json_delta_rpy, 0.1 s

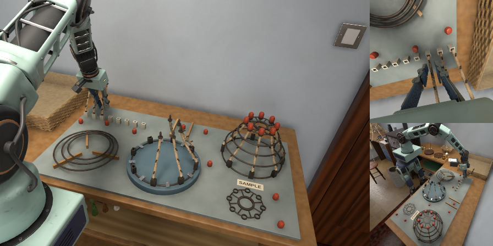R 701 201 82, 31 0 -95, 0 100 0, 23. Base. Camera -164 -320 686, 81 15 -57, 23 -97 8

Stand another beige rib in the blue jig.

{}
